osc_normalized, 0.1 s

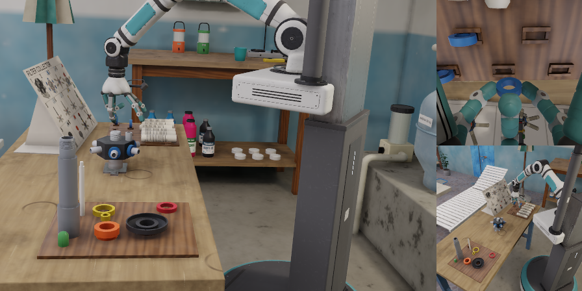R 683 91 54, 0 0 -100, 33 94 0, 92, tips 0 -119 127, 110 -36 130, 14 18 146, 13 -17 93, -22 -8 147. Base. Camera -483 1528 482, 44 -85 -27, -88 -47 6

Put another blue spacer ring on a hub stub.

[-0.064, 0.117, 0.080, 0.000, 0.001, -0.047, 0.02, 0.000, 0.000, 0.000, 0.000, 0.000, 0.000, 0.000, 0.000, 0.000, 0.000, 0.000, 0.000, 0.000, 0.000, 0.000, 0.000, 0.000, 0.000]
